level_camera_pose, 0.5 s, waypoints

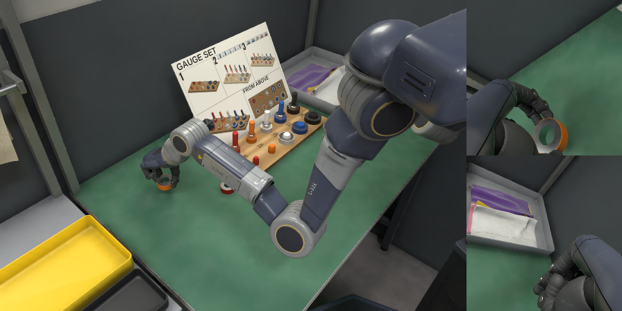R 571 511 1031, -3 100 8, -31 -9 94, 0, tips 21 44 80, 17 48 124, 6 43 74, -10 40 66, -22 39 60. L -184 716 736, -2 100 1, 83 2 -56, 37, tips 16 -20 124, 24 -71 125, 6 -72 125, -10 -42 56, -22 -42 51. Base. Camera 1602, 0 65 76, 100 0 0
R643628508497600508469491594000t500500500i500500500m500500500r500500500l500500500 L454679434498600501583502444037t500500500i500500500m500500500r500500500l500500500 B500500500

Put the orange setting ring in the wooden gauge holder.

Rt500500501l499500501 L470669437498600501578502437022t502474493i498513497m500512496
